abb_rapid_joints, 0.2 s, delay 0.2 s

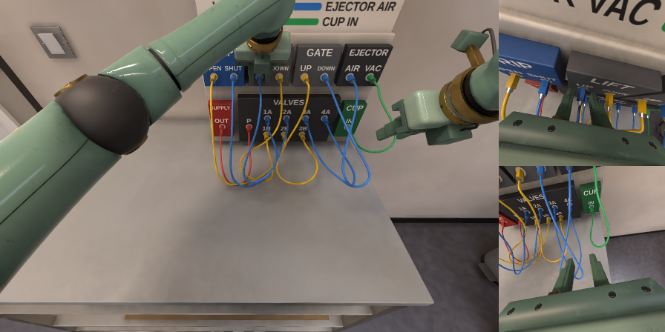R joints 110 68 -80 130 106 -99 88, 498 -270 1050, 57 5 -82, 10 -100 0, 28. L joints 103 -9 -63 45 77 -104 79, 711 -27 1067, 58 0 -82, -1 -100 0, 28. Torso joints 251. Base. Head 0 46. Camera 184 0 1287, 69 0 -72, 0 -100 0
T_ROB_R: MoveAbsJ [110.5,68.3,-80.2,130.4,105.7,-99.3,87.8], vmax, fine, tool0;
T_ROB_R: g_MoveTo 28.5;
T_ROB_L: MoveAbsJ [102.8,-8.5,-63.0,45.4,77.1,-103.8,79.1], vmax, fine, tool0;
T_ROB_L: g_MoveTo 28.5;
Set_torso [251.5];
Set_base [0.0,0.0,0.0];
Set_head [0.0,46.0];

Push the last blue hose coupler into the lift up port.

T_ROB_R: MoveAbsJ [110.5,68.2,-80.2,130.4,105.7,-99.4,87.9], vmax, fine, tool0;
T_ROB_L: MoveAbsJ [103.0,-3.5,-60.8,58.0,83.6,-115.4,88.5], vmax, fine, tool0;
Set_base [0.0,-0.2,0.0];
Set_head [0.0,45.9];
